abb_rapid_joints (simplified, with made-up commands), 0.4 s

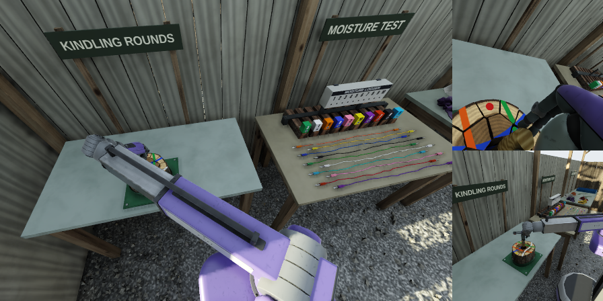R joints -47 90 226 -37 -94 95, 619 440 197, 0 0 -100, 64 -77 0, 24, tips 15 26 122, 23 65 123, 6 65 123, -8 29 67, -17 31 59. Torso joints 699. Base. Head -12 50. Camera 31 157 874, 63 -14 -77, -21 -98 0
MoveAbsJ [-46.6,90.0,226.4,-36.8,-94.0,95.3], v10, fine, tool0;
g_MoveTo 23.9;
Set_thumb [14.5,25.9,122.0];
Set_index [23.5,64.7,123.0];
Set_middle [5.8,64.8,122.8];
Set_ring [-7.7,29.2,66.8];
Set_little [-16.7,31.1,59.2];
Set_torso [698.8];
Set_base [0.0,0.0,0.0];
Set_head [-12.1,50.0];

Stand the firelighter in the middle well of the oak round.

MoveAbsJ [-46.5,88.6,216.1,-36.1,-90.9,97.4], v150, fine, tool0;
g_MoveTo 9.2;
Set_thumb [15.5,33.6,120.2];
Set_index [22.9,60.1,122.1];
Set_middle [5.8,61.6,121.7];
Set_ring [-7.9,29.1,65.3];
Set_little [-15.9,31.4,60.0];
